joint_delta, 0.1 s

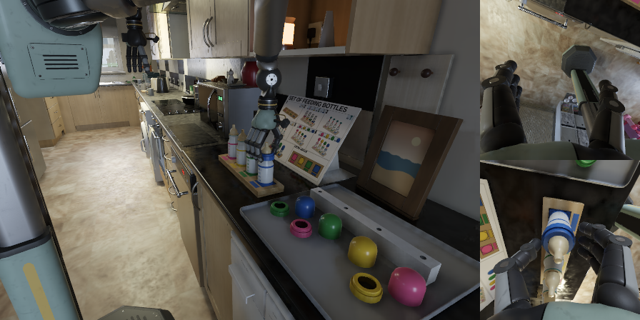R joints 103 37 -127 97 -60 8 -30, 540 -245 1048, 0 1 -100, -100 3 0, 61, tips 0 -40 144, 23 38 147, 0 38 147, -23 38 147. L joints 158 61 -134 136 -84 32 -116, 364 319 1299, 0 1 -100, 0 -100 -1, 126, tips 0 76 145, 23 -74 147, 0 -74 147, -23 -74 147. Torso joints 929. Base. Camera -18 -794 1331, 59 72 -37, 77 -63 0

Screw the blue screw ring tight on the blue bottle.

R500500497498502502228499t500500500i500501500m500500500r500501500 B500500500
